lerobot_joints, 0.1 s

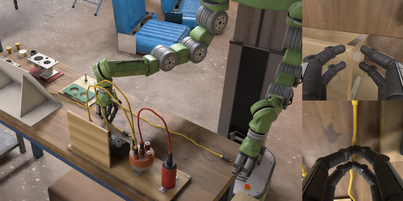R joints 28 37 45 23 51 -134 37, 592 -466 27, 0 2 -100, 96 -27 0, 0, tips 18 -1 145, 18 7 148, -18 4 148, -18 -7 148. L joints -1 16 58 43 46 -122 36, 671 164 56, 33 -8 -94, -93 13 -34, 26, tips 18 21 147, 18 -21 147, -18 -21 146, -18 21 146. Torso joints 588. Base. Camera 1788 330 1192, -72 -35 -60, -45 89 1
{"right_j1.pos": 28.1, "right_j2.pos": 37.1, "right_j3.pos": 45.1, "right_j4.pos": 23.5, "right_j5.pos": 50.8, "right_j6.pos": -134.2, "right_j7.pos": 37.4, "right_grip.pos": 0, "right_thumb_x.pos": 18.2, "right_thumb_y.pos": -0.9, "right_thumb_z.pos": 144.8, "right_index_x.pos": 18.4, "right_index_y.pos": 6.8, "right_index_z.pos": 148.5, "right_middle_x.pos": -18.4, "right_middle_y.pos": 4.3, "right_middle_z.pos": 147.8, "right_ring_x.pos": -18.4, "right_ring_y.pos": -6.5, "right_ring_z.pos": 148.4, "left_j1.pos": -1.5, "left_j2.pos": 16.2, "left_j3.pos": 58.4, "left_j4.pos": 43.3, "left_j5.pos": 46.0, "left_j6.pos": -121.8, "left_j7.pos": 36.4, "left_grip.pos": 21, "left_thumb_x.pos": 18.4, "left_thumb_y.pos": 21.3, "left_thumb_z.pos": 146.6, "left_index_x.pos": 18.4, "left_index_y.pos": -21.1, "left_index_z.pos": 146.5, "left_middle_x.pos": -18.4, "left_middle_y.pos": -20.8, "left_middle_z.pos": 146.3, "left_ring_x.pos": -18.4, "left_ring_y.pos": 21.1, "left_ring_z.pos": 146.5, "t1.pos": 588.4, "forward.pos": 0.0, "left.pos": 0.0, "turn_left.pos": 0.0}

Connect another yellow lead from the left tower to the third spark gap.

{"right_j1.pos": 25.2, "right_j2.pos": 33.3, "right_j3.pos": 48.3, "right_j4.pos": 25.6, "right_j5.pos": 52.7, "right_j6.pos": -137.0, "right_j7.pos": 42.3, "right_grip.pos": 0, "right_thumb_x.pos": 18.3, "right_thumb_y.pos": 34.1, "right_thumb_z.pos": 116.8, "right_index_x.pos": 18.4, "right_index_y.pos": -47.8, "right_index_z.pos": 94.6, "right_middle_x.pos": -18.4, "right_middle_y.pos": -47.1, "right_middle_z.pos": 95.3, "right_ring_x.pos": -18.4, "right_ring_y.pos": 47.2, "right_ring_z.pos": 94.6, "left_j1.pos": -1.4, "left_j2.pos": 16.2, "left_j3.pos": 58.4, "left_j4.pos": 43.3, "left_j5.pos": 46.0, "left_j6.pos": -121.7, "left_j7.pos": 36.4, "left_grip.pos": 21, "left_thumb_x.pos": 18.4, "left_thumb_y.pos": 21.3, "left_thumb_z.pos": 147.0, "left_index_x.pos": 18.4, "left_index_y.pos": -21.8, "left_index_z.pos": 146.7, "left_middle_x.pos": -18.4, "left_middle_y.pos": -21.4, "left_middle_z.pos": 146.6, "left_ring_x.pos": -18.4, "left_ring_y.pos": 21.4, "left_ring_z.pos": 146.8, "t1.pos": 589.1, "forward.pos": 0.2, "left.pos": 0.0, "turn_left.pos": 0.0}
